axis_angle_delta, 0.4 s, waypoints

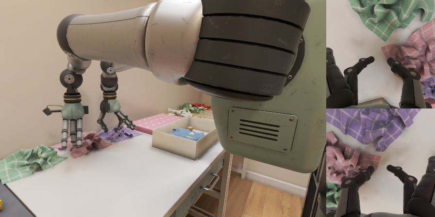R 675 -86 77, -2 -3 -100, -78 -62 3, 29, tips 0 -24 145, 23 102 129, 0 22 147, -23 102 129. L 672 95 79, -4 1 -100, 82 -57 -4, 29, tips 0 24 145, 23 -102 129, 0 -23 147, -23 -102 129. Base. Camera 22 462 352, 54 -82 -19, -83 -56 5

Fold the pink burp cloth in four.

right position: -0.1 0.0 -0.4; gripper: 2.9; thumb: 0.0 0.0 0.0; index: 0.0 0.0 0.0; middle: 0.0 0.0 0.0; ring: 0.0 0.0 0.0
left position: 0.1 0.0 -0.4; thumb: 0.0 0.0 0.0; index: 0.0 0.0 0.0; middle: 0.0 0.0 0.0; ring: 0.0 0.0 0.0
base: 0.0 0.0 0.0
